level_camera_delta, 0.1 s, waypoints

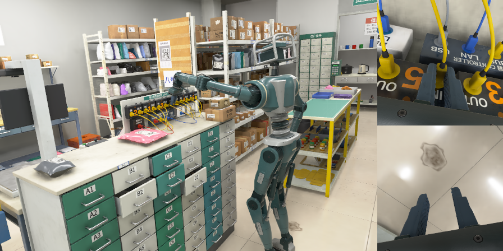R 771 931 2154, 1 100 0, -95 1 -32, 34. L -137 324 2029, -32 92 23, -60 0 -80, 13. Base. Camera 1515, -1 24 97, 100 6 0

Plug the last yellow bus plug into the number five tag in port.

R499500501500500500500 L488501508502500503487 B500500500
